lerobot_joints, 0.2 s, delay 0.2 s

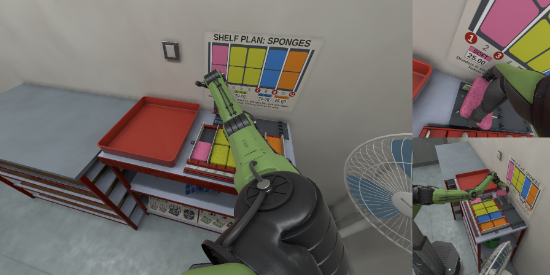R joints 48 45 46 -79 48, 531 -669 109, -3 -1 -100, 19 -98 1, 96, tips 15 -10 124, 21 106 124, 4 107 125, -13 104 121. Torso joints 716. Base. Head -49 46. Camera 100 -62 618, 46 -52 -72, -75 -66 0
{"j1.pos": 48.4, "j2.pos": 45.3, "j3.pos": 46.2, "j4.pos": -78.6, "j5.pos": 47.5, "grip.pos": 100, "thumb_x.pos": 15.1, "thumb_y.pos": -10.4, "thumb_z.pos": 123.6, "index_x.pos": 21.2, "index_y.pos": 105.9, "index_z.pos": 123.8, "middle_x.pos": 4.1, "middle_y.pos": 106.7, "middle_z.pos": 124.8, "ring_x.pos": -12.7, "ring_y.pos": 104.0, "ring_z.pos": 121.2, "t1.pos": 715.7, "forward.pos": 0.0, "left.pos": 0.0, "turn_left.pos": 0.0, "pan.pos": -48.8, "tilt.pos": 45.7}

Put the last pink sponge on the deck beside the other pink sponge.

{"j1.pos": 48.4, "j2.pos": 45.2, "j3.pos": 46.2, "j4.pos": -78.4, "j5.pos": 47.6, "grip.pos": 100, "thumb_x.pos": 14.9, "thumb_y.pos": -8.0, "thumb_z.pos": 124.6, "index_x.pos": 21.2, "index_y.pos": 105.5, "index_z.pos": 124.2, "middle_x.pos": 4.0, "middle_y.pos": 106.2, "middle_z.pos": 125.0, "ring_x.pos": -12.6, "ring_y.pos": 103.2, "ring_z.pos": 121.8, "t1.pos": 715.7, "forward.pos": -61.9, "left.pos": 2.4, "turn_left.pos": -4.7, "pan.pos": -48.7, "tilt.pos": 45.7}
